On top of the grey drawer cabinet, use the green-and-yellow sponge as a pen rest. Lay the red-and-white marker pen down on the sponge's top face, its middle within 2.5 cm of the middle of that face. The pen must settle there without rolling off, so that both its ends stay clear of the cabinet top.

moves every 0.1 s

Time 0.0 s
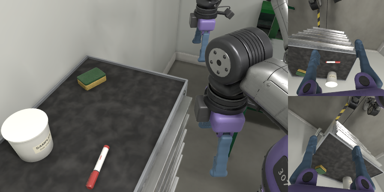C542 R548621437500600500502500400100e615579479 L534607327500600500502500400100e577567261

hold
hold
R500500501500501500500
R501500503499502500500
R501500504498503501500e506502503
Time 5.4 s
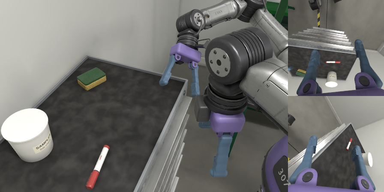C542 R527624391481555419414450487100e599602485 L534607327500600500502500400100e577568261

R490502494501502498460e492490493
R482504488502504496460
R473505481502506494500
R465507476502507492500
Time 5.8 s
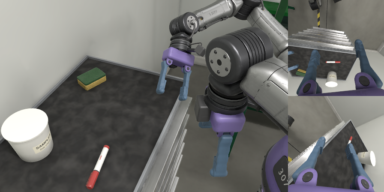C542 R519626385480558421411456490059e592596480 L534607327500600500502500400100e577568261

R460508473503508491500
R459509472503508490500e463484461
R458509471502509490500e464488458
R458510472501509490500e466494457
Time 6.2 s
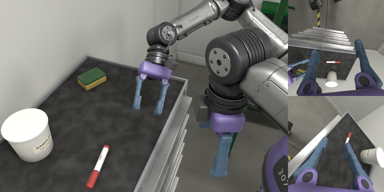C542 R501630373480564426405470500046e575590463 L534607327500600500502500400100e577567261

R458512472501509490500
R459514473501509490500
R460517473501509490500
R462520475501509491500
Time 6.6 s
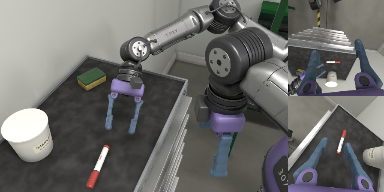C542 R482636361482568429402486512046e560592442 L534607327500600500502500400100e577568261

R466522477500508491500
R473523482500507492500
R481521487500506494500
R488515493500504497500
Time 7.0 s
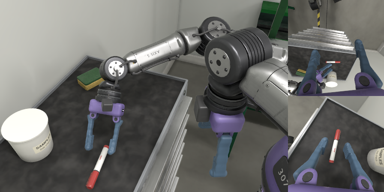C542 R470646353483571431402498522046e552602425 L534607327500600500502500400100e577568261

R494510497500502499500
R497505499
R499501500500501500500
hold
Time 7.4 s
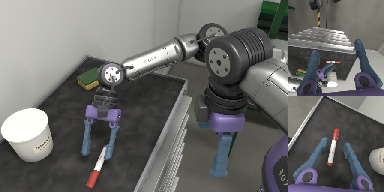C542 R469648352483571432403500524046e551604423 L534607327500600500502500400100e577568261

hold
R500504498
R499508496
R500513494
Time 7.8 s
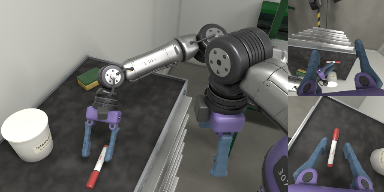C542 R468650351483571432403500524046e551605422 L534607327500600500502500400100e577568261

R500516493
R500516494499500500500
R500514497
R500510500e498503498
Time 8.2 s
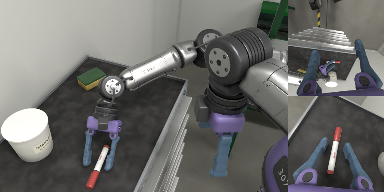C542 R469657349483570431403500524046e550609421 L534607327500600500502500400100e577568261

R499505500e499499496
Re499500498
R500500500
hold
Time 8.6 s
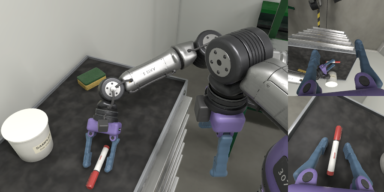C542 R468658349483570431403500524046e550609421 L534607327500600500502500400100e577568261

R500500500500500500460
R500500500500500500460
R500500500500500500460
R500500500500500500462
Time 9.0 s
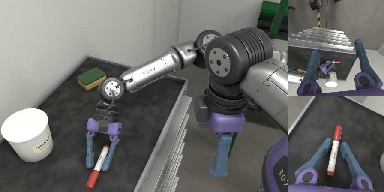C542 R468658349483570431403500524016e550609421 L534607327500600500502500400100e577568261

hold
hold
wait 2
R500496501
R500491503500501500500
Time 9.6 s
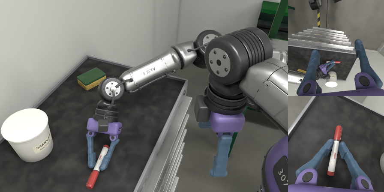C542 R468658349483570431403500524015e550609421 L534607327500600500502500400100e577568261

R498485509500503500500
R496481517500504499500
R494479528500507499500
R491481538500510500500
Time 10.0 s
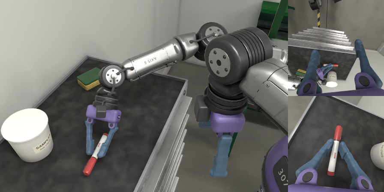C542 R467650356478571433405500531015e552603426 L534607327500600500502500400100e577568261

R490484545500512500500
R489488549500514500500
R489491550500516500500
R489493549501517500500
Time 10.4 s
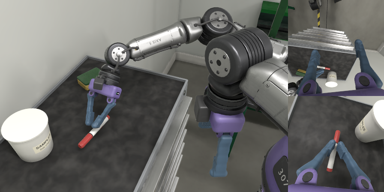C542 R462644378464570438414500551000e557598439 L534607327500600500502500400100e577568261

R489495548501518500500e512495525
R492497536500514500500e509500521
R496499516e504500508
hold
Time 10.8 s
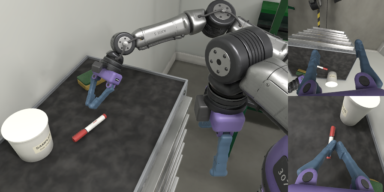C542 R459642393453570446425500566000e561597447 L534607328500600500502500400100e577568261

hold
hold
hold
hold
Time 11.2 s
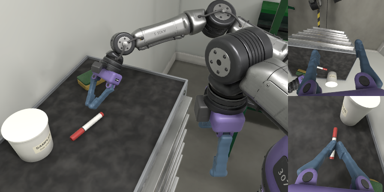C542 R459643392453570447425500566000e561597446 L534607327500600500502500400100e577568261

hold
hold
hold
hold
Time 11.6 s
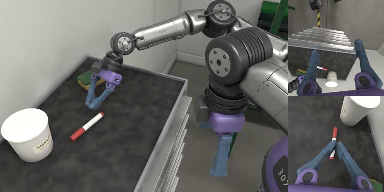C542 R459643392453571447425500566000e561596446 L534607327500600500502500400100e577568261

hold
R498503498500500500540
R496507495500499500540
R493514491500498500540
R491520488500497500539
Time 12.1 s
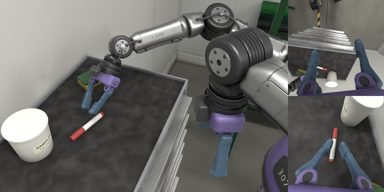C542 R457646390454571446424500565032e559599444 L534607327500600500502500400100e577568261

R492522488500497500500
R494521491500497500500
R496518495
R498515498500499500500
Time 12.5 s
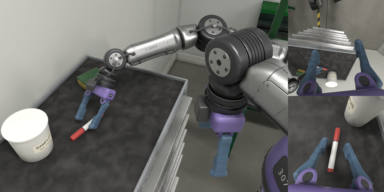C542 R454655386457571444421500561046e555606440 L534607327500600500502500400100e577568261

R500511499500499500500
R500506500
hold
hold
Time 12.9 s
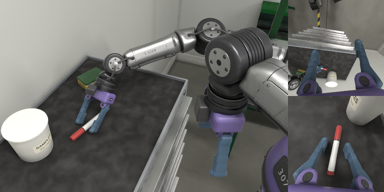C542 R454658386457571444420500561046e554608440 L534607327500600500502500400100e577568261

R500500500500500500460
R500500500500500500460
R500500500500500500460
R500500500500500500478
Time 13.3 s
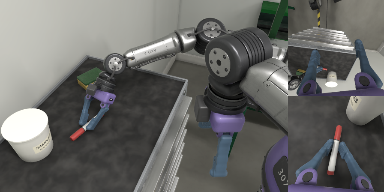C542 R454658386457571444420500561016e554608440 L534607327500600500502500400100e577568261

hold
hold
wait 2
R500496500
R500490502500501500500
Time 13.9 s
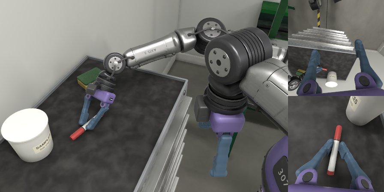C542 R454657386457571444421500561015e554608440 L534607327500600500502500400100e577568261

R499482507500504500500
R498477515500506500500
R497476527500510500500
R496478538500514500500
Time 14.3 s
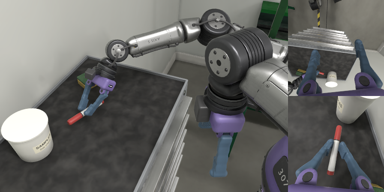C542 R453647395450570450429500570015e557602443 L534607327500600500502500400100e577568261

R495483543500517500500e513488520
R495488543500518500500e512493520
R495493543500518500500e511495518
R496495542500518500500e510497516
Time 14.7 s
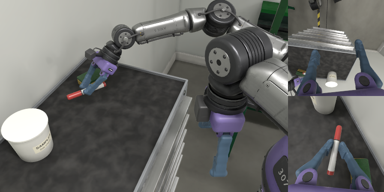C542 R451643415439570465451501587015e563598451 L534607327500600500502500400100e577568261

R496498543501518500500e509501515
R495500544501518500500e507502512
R495502544500517500500e506504511
R496503543500515500500e504504509
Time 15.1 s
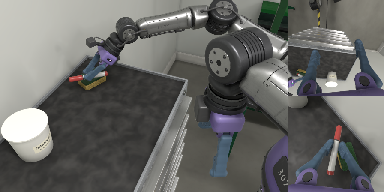C542 R450643434432571482475500597015e566599457 L534607327500600500502500400100e577568261

R496505536500512500500e503504506
R497506529500508500500
R498505519500505500500
R499503511
